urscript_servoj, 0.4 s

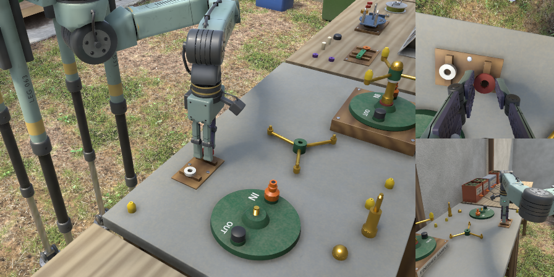R joints -73 94 82 133 -98 -93 103, 573 36 48, 0 0 -100, -27 96 0, 32. Torso joints 621. Base. Camera 1061 -535 612, -53 62 -58, 76 65 0
servoj([-1.2682, 1.6446, 1.4330, 2.3198, -1.7151, -1.6190, 1.8037])
rq_move(188)
set_torso([0.621])
set_base([0.000, 0.000, 0.0000])

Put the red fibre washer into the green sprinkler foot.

servoj([-1.0967, 1.7486, 1.4015, 2.1016, -1.8066, -1.6251, 1.3506])
rq_move(255)
set_torso([0.618])
